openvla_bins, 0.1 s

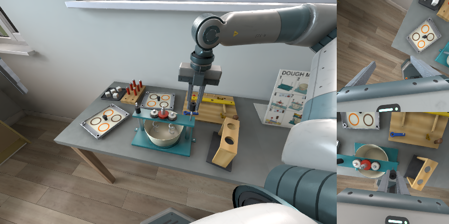R 99 -23 500, 0 72 70, 98 15 -15, 22. L -592 -61 430, 0 72 70, 93 -26 27, 128. Base. Head -22 44. Camera 568, 0 -72 -70

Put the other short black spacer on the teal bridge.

128 128 128 128 128 128 22 128 128 128 128 128 128 255 128 128 128 128 128
